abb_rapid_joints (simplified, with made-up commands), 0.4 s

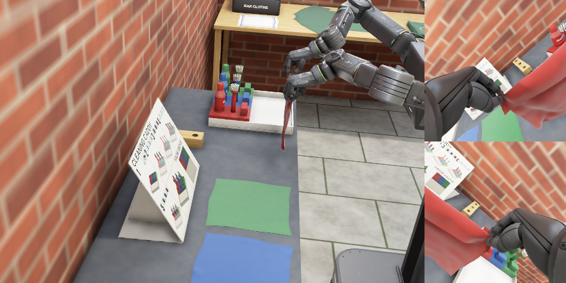R joints 119 42 -111 122 54 -71 90, 539 -111 287, 26 0 -97, 97 0 26, 0, tips 14 31 104, 19 44 105, 6 41 106, -8 36 47, -18 36 43. L joints 119 41 -110 121 55 -71 89, 541 110 286, 26 1 -97, -97 0 -26, 0, tips 13 -32 103, 20 -42 105, 4 -39 103, -8 -36 47, -18 -35 43. Torso joints 760. Base. Camera 637 1671 996, 9 -86 -50, -99 -13 4
T_ROB_R: MoveAbsJ [119.0,41.6,-110.7,121.5,54.4,-70.9,89.6], v10, fine, tool0;
T_ROB_R: g_MoveTo 0.0;
T_ROB_R: Set_thumb [13.7,31.2,104.2];
T_ROB_R: Set_index [18.6,43.5,105.5];
T_ROB_R: Set_middle [5.8,41.0,106.0];
T_ROB_R: Set_ring [-8.5,36.3,47.2];
T_ROB_R: Set_little [-18.4,35.5,43.1];
T_ROB_L: MoveAbsJ [118.8,40.5,-110.4,120.7,54.8,-71.1,89.3], v10, fine, tool0;
T_ROB_L: g_MoveTo 0.0;
T_ROB_L: Set_thumb [13.3,-32.3,102.7];
T_ROB_L: Set_index [20.0,-42.3,105.4];
T_ROB_L: Set_middle [4.2,-39.1,103.5];
T_ROB_L: Set_ring [-8.5,-36.3,46.8];
T_ROB_L: Set_little [-18.3,-34.9,42.7];
Set_torso [760.3];
Set_base [0.0,0.0,0.0];

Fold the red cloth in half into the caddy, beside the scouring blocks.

T_ROB_R: MoveAbsJ [119.0,41.4,-110.7,121.4,54.5,-70.9,89.6], v300, fine, tool0;
T_ROB_R: Set_thumb [16.8,60.2,89.2];
T_ROB_R: Set_index [16.1,28.0,98.0];
T_ROB_R: Set_middle [3.0,26.1,96.5];
T_ROB_R: Set_ring [-9.0,35.8,46.7];
T_ROB_R: Set_little [-18.1,35.5,43.1];
T_ROB_L: MoveAbsJ [118.8,40.7,-110.5,120.7,54.7,-71.0,89.2], v300, fine, tool0;
T_ROB_L: Set_thumb [16.3,-55.6,91.4];
T_ROB_L: Set_index [15.4,-26.9,97.6];
T_ROB_L: Set_middle [4.2,-28.4,96.7];
T_ROB_L: Set_ring [-8.9,-35.7,47.2];
T_ROB_L: Set_little [-17.8,-34.2,43.4];
Set_base [1.1,-103.5,0.1];
